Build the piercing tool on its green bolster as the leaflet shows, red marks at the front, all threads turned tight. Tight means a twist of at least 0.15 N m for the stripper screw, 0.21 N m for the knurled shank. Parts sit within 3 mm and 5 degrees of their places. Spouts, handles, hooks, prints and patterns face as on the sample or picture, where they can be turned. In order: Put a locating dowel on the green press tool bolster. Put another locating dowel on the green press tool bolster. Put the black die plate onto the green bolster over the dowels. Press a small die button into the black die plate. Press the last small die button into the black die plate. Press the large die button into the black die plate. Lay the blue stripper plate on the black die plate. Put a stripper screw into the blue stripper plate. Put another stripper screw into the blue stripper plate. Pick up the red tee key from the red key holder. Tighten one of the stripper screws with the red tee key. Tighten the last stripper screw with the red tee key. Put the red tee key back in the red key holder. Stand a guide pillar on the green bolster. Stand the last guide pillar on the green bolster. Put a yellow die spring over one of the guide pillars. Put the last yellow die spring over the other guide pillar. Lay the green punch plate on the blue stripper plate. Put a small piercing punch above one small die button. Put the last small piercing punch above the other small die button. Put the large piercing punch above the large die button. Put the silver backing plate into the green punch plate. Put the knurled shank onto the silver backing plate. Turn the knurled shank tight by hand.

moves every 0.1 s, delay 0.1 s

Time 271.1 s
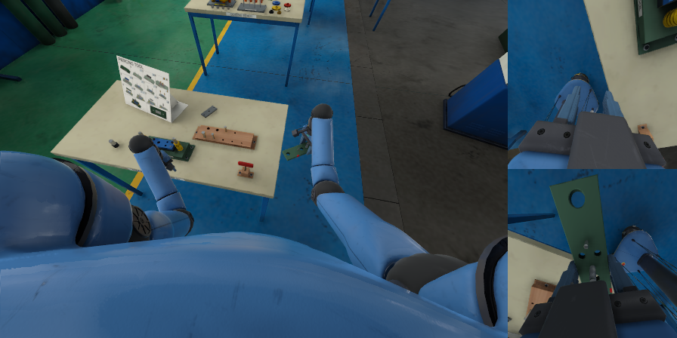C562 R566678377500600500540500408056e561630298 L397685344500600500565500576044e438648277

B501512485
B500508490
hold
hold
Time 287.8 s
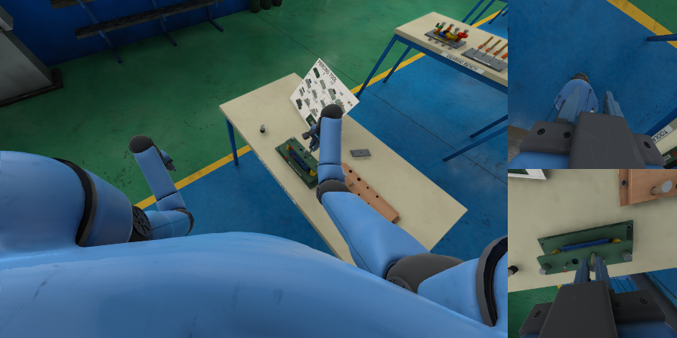C562 R576679377500600501555500417015e565629299 L397685344500600500565500576044e437648278

hold
hold
hold
R500508499
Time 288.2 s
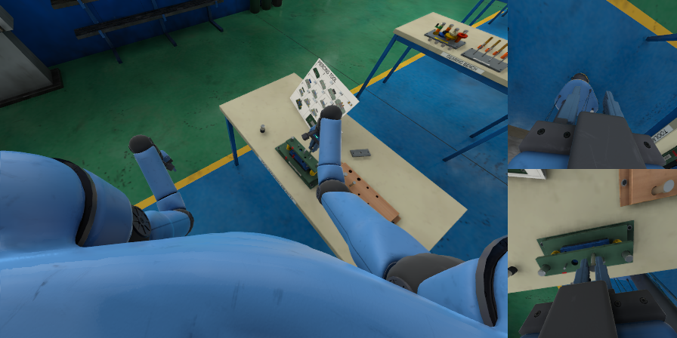C561 R576679378500600501555500417015e565630299 L397685345500600500565500576044e437648279

R500514499
R501520499
R501524499
R501524499
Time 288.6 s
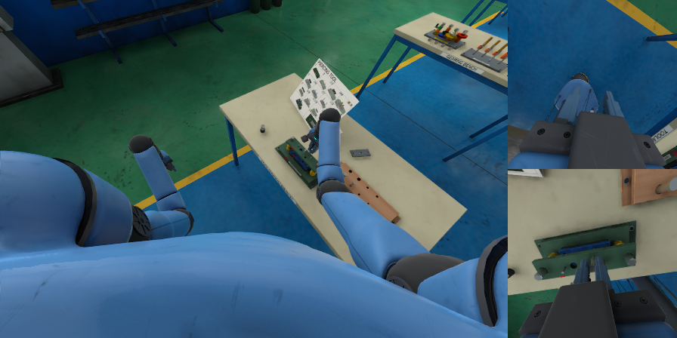C561 R576684378500600501555501417015e565630299 L398685345500600500565500576044e437648279

R500519499
R500512500
R500508499
R500505499
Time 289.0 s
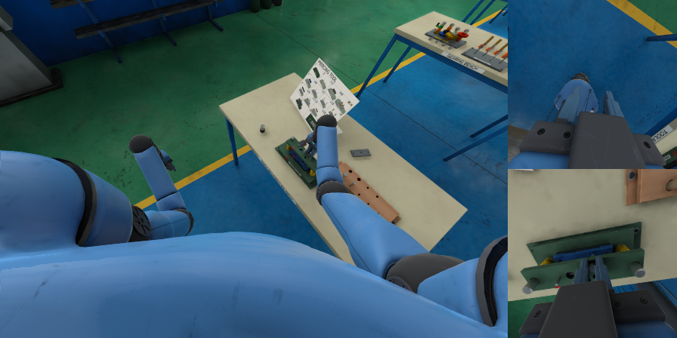C562 R576691377500600500555500417015e565630298 L397685344500600500565500576044e437648278

hold
hold
hold
R500503499499500500510
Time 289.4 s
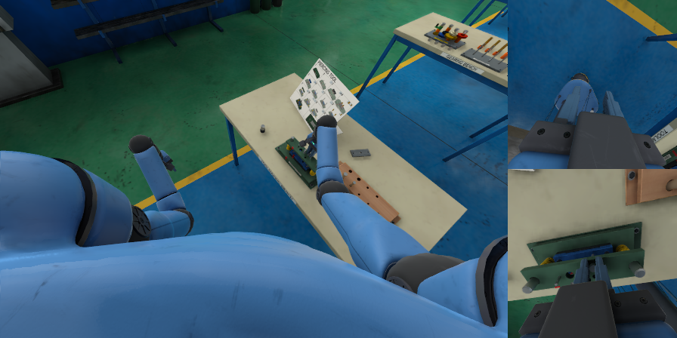C561 R576691378500600501555501417015e565630298 L397685345500600500565500576044e437648279

R500501499500500500506
R500500500
R500498500
hold
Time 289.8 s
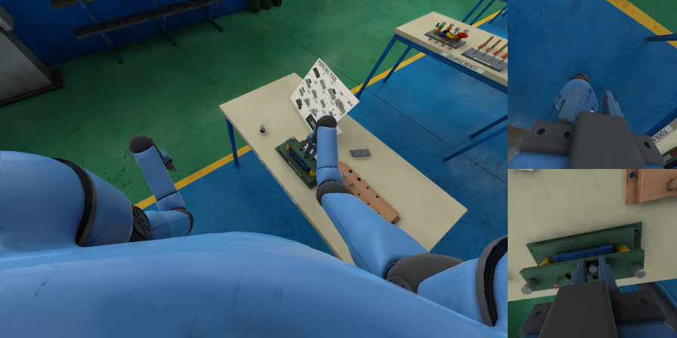C562 R576692377500600501555501417023e565630297 L397685344500600500565500576044e437648278

R500498499
hold
hold
hold
hold
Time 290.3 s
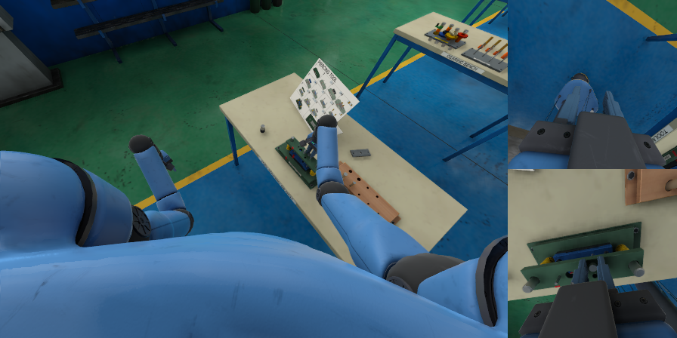C561 R576691377500600501555501417021e565630298 L397685344500600500565500576044e437648278

R500495500
R500488500
R500479500
R503474497499500500511
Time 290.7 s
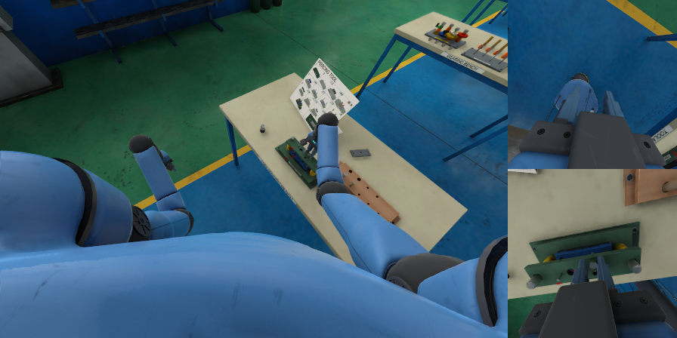C562 R576687377500600501555501417021e565630297 L397685344500600500565500576044e437648278

R519483486499499500500
R536497475
R546508468500498500500
R550513465500498500500
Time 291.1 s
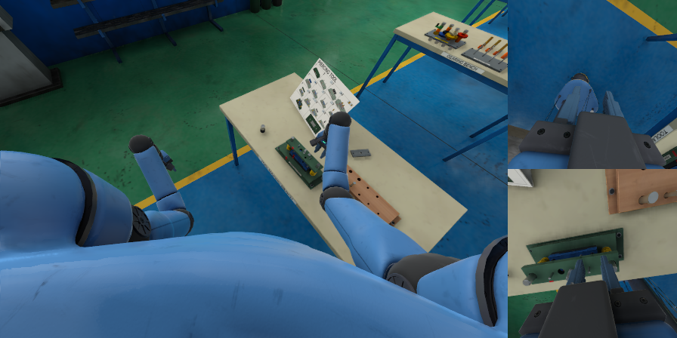C562 R587682370500600500556500417032e568633294 L398685344500600500565500576044e437648278

R550516465499498500500
R548517466499498500500
R547518466500498500500
R547517467500498499500
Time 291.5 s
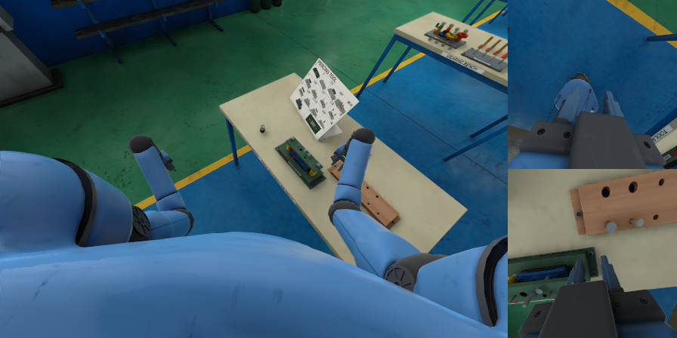C561 R608689355499600500559500419032e575638284 L397685345500600500565500576044e437648278

R545517469500498499500
R541515472500498500500
R530511478
R518507487499499499500
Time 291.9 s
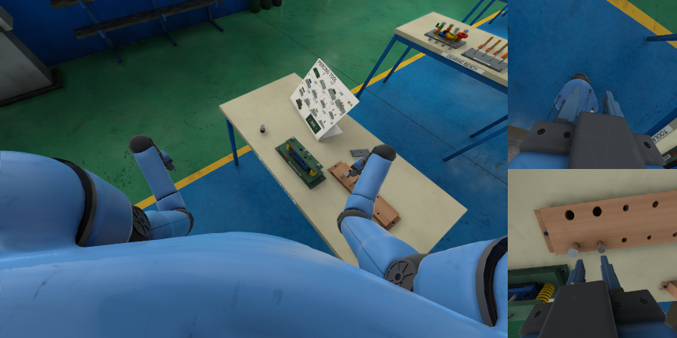C561 R627696342499600500561501421032e581640277 L397685344500600500565500576044e437648278

R508504494
hold
hold
hold
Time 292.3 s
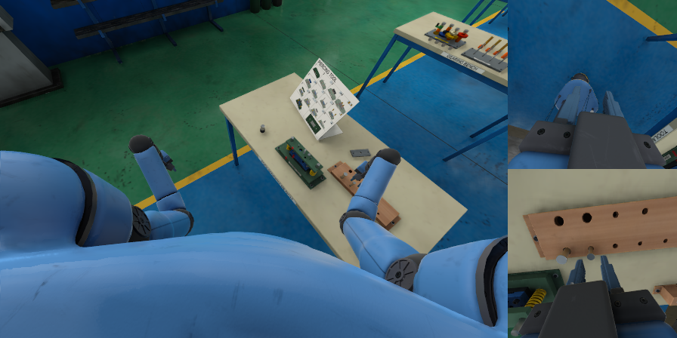C562 R631698340500600499562499422032e583640276 L397685344500600500565500576044e437648278

hold
hold
R499504500
R499509500
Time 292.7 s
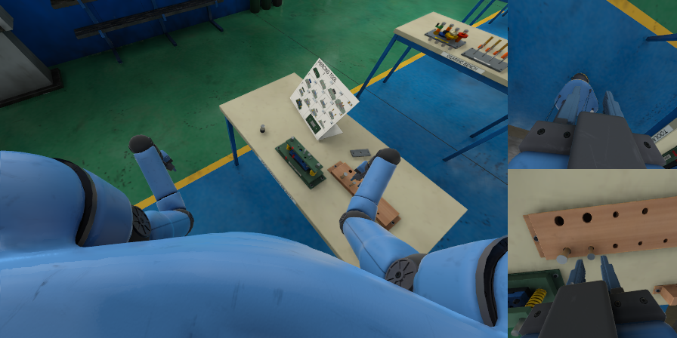C561 R631698340500600499562499422032e583640276 L397685344500600500565500576044e437648278

R499512500
R499511500500500500480
R499507500
R500504500
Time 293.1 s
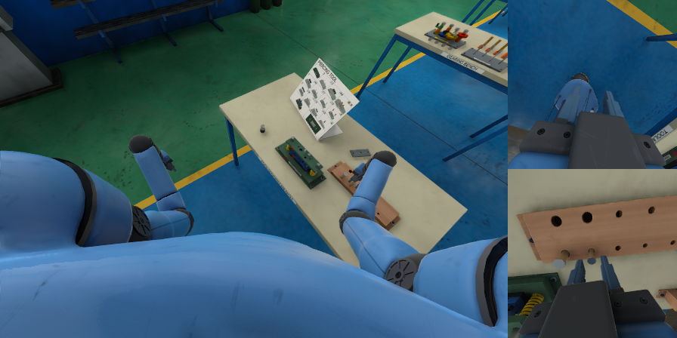C562 R630703340500600499562499422032e583640276 L397685344500600500565500576044e437648278

hold
R500500500
hold
R500500500500500500495
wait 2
R500496500
R500491500
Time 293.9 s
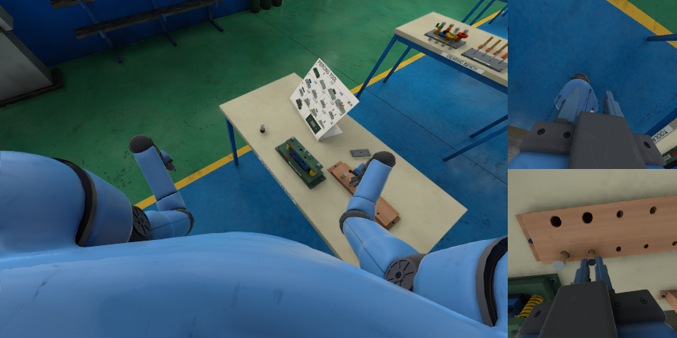C561 R630703340500600499562499422015e583640276 L397685344500600500565500576044e437648278

R500485500
R499480500
R498470502
R495461505
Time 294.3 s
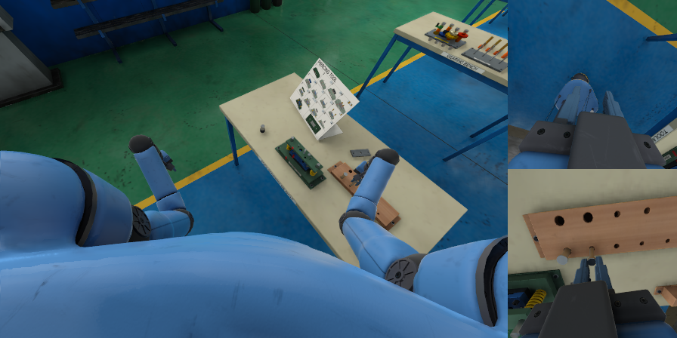C562 R630698340500600499562499422015e583640276 L397685344500600500565500576044e437648278

R486457514500501500500
R477459524
R469468533500501501500
R464479538500502501500
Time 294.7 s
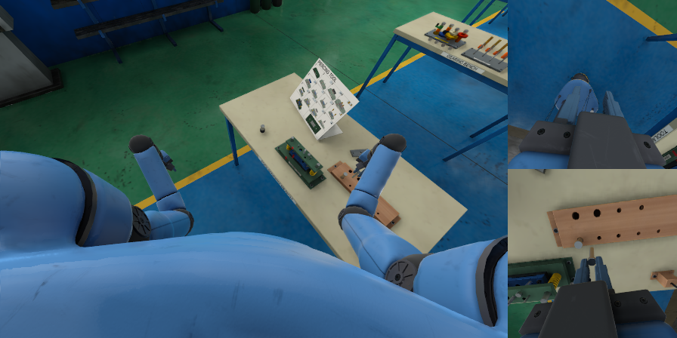C561 R624680346501600500561499421015e582638281 L397685345500600500565500576044e437648279

R459486538500502500500
R454489534501502500500
R450490528
R448490522500502501500
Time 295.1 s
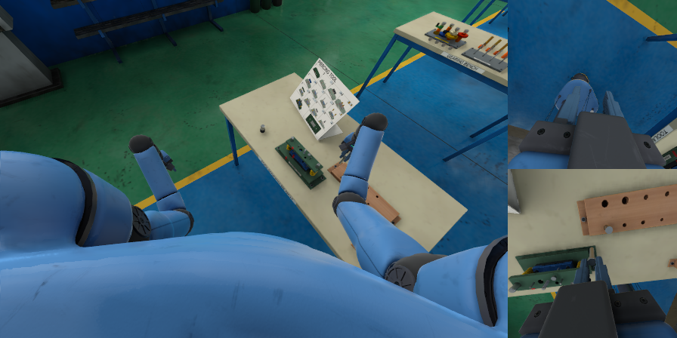C562 R606673362500600500559500419015e577633290 L397685344500600500565500576044e437648278

R446490516
R445491511501502500500
R447495508
R453499506500501501500
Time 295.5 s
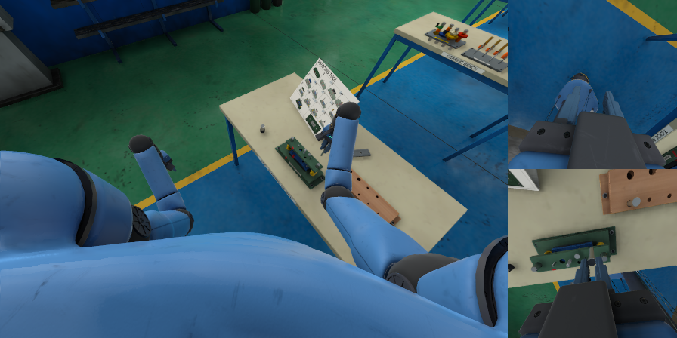C561 R582669370500600500557500418015e567633294 L397685344500600500565500576044e437648278

R469504504500501501500
R484508502
R494506501
R499502500
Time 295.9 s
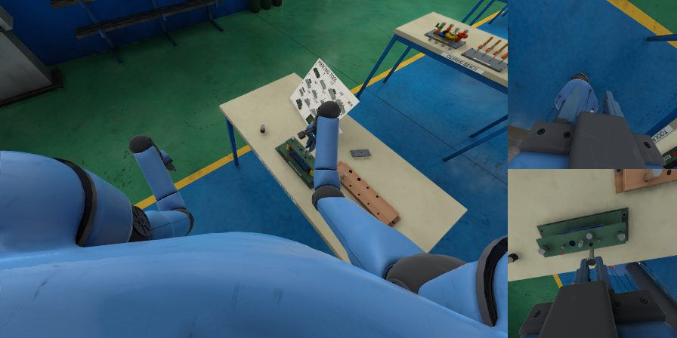C562 R568670371500600500556500417015e562633295 L398685344500600500565500576044e437648278

hold
hold
hold
hold
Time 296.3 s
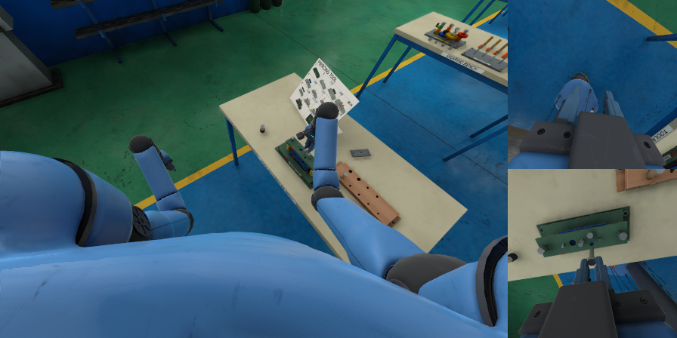C561 R567671372500600500556501417015e561633294 L397685344500600500565500576044e437648278

hold
R501504500
R501509500
R501514500
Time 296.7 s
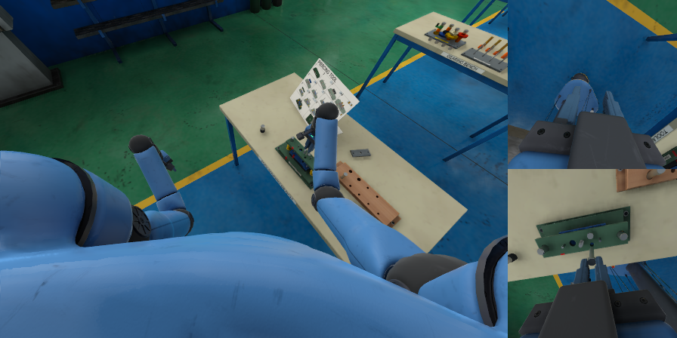C562 R567672372500600500556501417015e561633294 L397685344500600500565500576044e437648278

R501516500
R500515499
R500512499
R500507500
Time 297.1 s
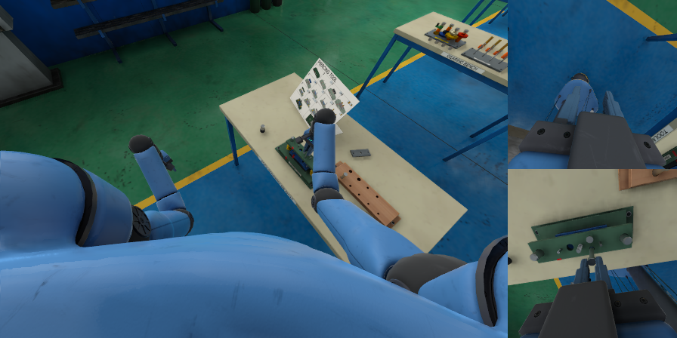C562 R568679372500600500556500417015e561634293 L397685344500600500565500576044e437648278

hold
hold
hold
R500508500
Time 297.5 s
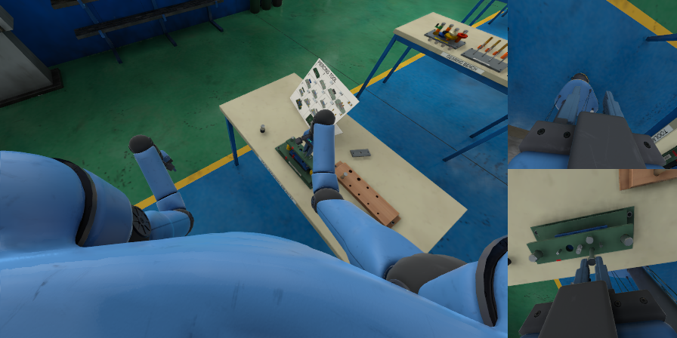C561 R568679372500600501556501417015e561634293 L397685345500600500565500576044e437648279

R500514500
R500520499
R500521499
R500522499
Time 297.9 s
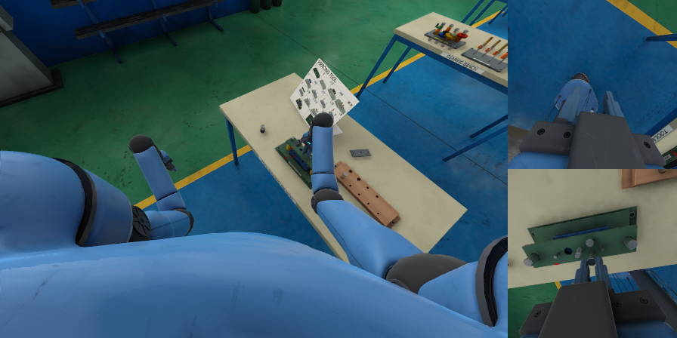C561 R568684372500600501556501417015e561634293 L397685345500600500565500576044e437648279

R500520499
R500517499
R500510500
R500505500
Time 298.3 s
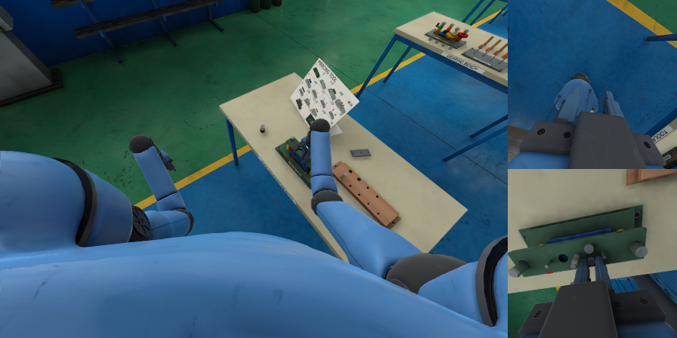C562 R568691371500600500556500417015e561635291 L397685344500600500565500576044e437648278

hold
hold
hold
R500503500499500500510
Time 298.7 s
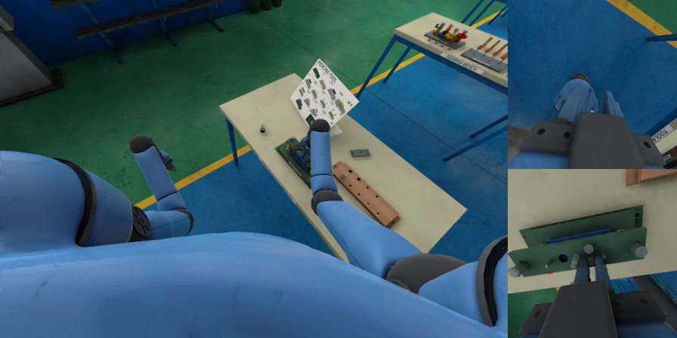C561 R568692372500600501556501417015e561635293 L397685345500600500565500576044e437648279

R500501500499500500506
R500499500
R500498500
hold
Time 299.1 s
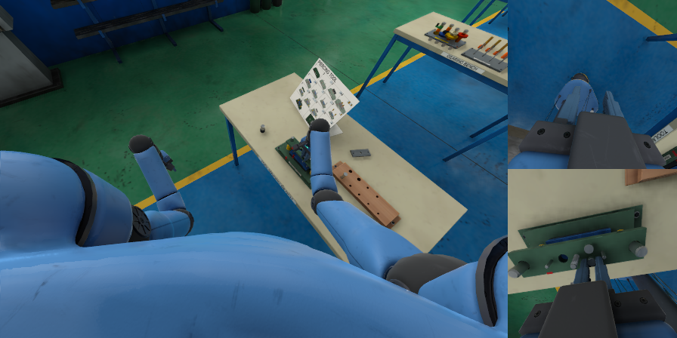C562 R568691372500600500556500417020e561635292 L397685344500600500565500576044e437648278

hold
hold
hold
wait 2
R500495500
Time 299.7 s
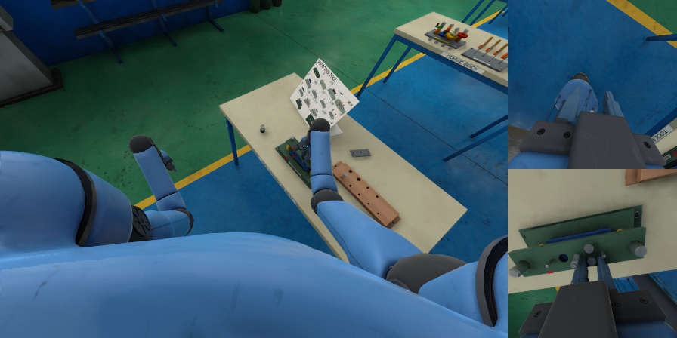C561 R568691372500600500556500417021e561635292 L397685344500600500565500576044e437648278

R500488500
R500479500
R503474498500499500517
R518477493500496500500
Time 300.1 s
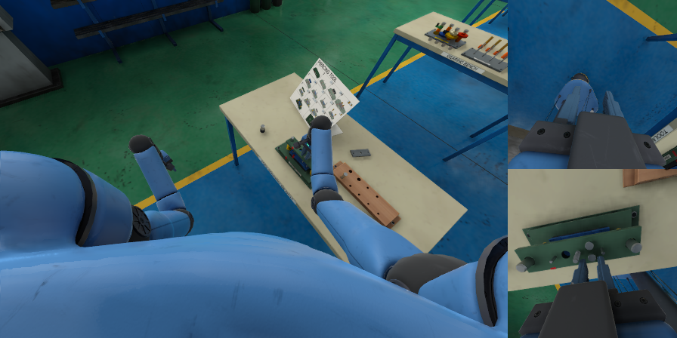C562 R568686372500600500556500417021e561635292 L397685344500600500565500576044e437648278

R535486488500492500500
R546500484500490500500
R551512482500489500500
R552518482500488500500
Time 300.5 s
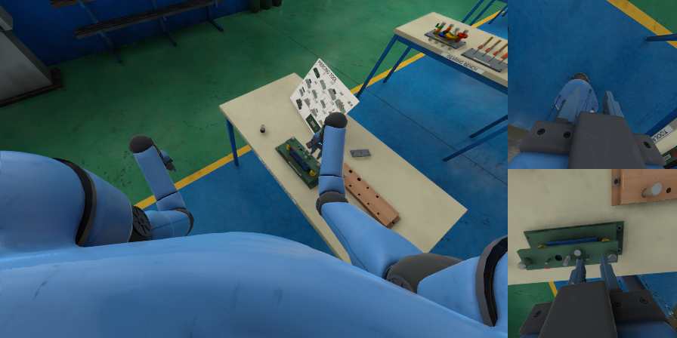C562 R581680367500600500564500423036e566636290 L398685344500600500565500576044e437648278

R552520483500488500500
R551521483499488499500
R549522483499488499500
R545521484500489499500
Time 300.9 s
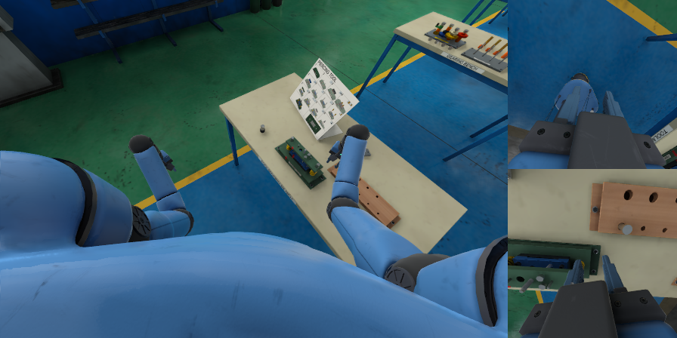C561 R604689360500600500577500436038e575637286 L397685344500600500565500576044e437648278

R541519485500491500500
R530513490500493500500
R518508494500496499500
R508504497
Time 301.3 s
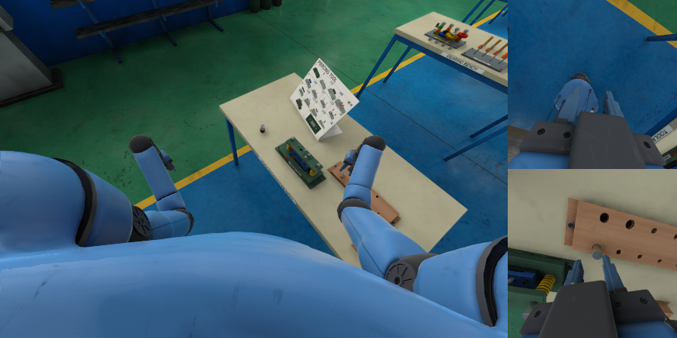C561 R621697354499600500585500448038e582635285 L397685344500600500565500576044e437648278

hold
hold
hold
hold
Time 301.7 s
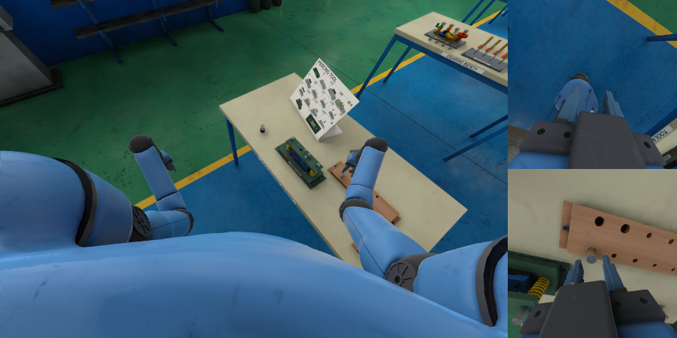C562 R624698353500600499586500449038e583635285 L397685344500600500565500576044e437648278

hold
R500504500
R499509501
R499511501
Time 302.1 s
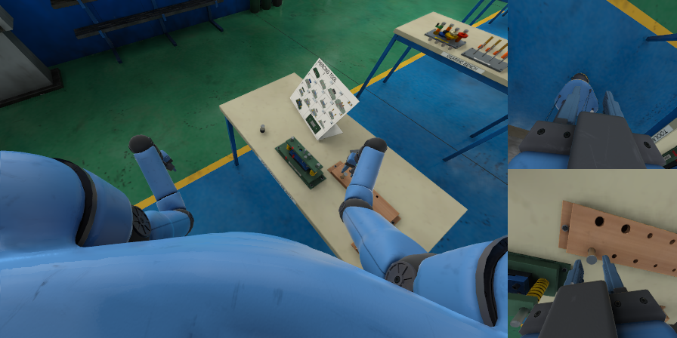C561 R623699353500600500586499449038e583635285 L397685344500600500565500576044e437648278

R499511500500500500480
R500507500
R500503500
R500501500
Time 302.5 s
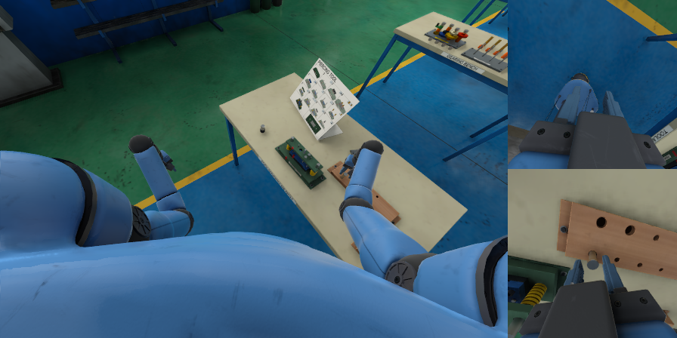C562 R623703353500600499586499449038e583635285 L397685344500600500565500576044e437648278

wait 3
R500500500500500500495
hold
hold
R500496500
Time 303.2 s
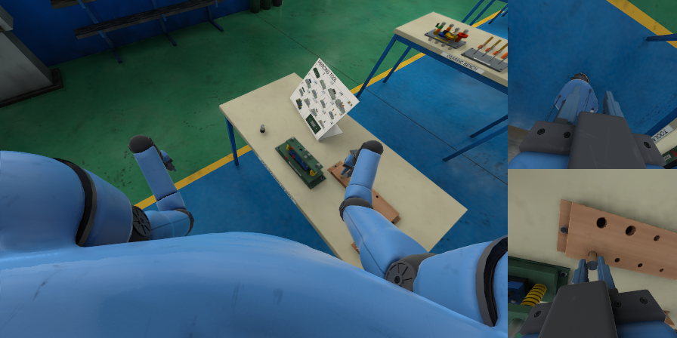C561 R623704354500600499586499449021e583635285 L397685344500600500565500576044e437648278

R500491500
R500485500
R498480500500499500500
R488474505500495500500
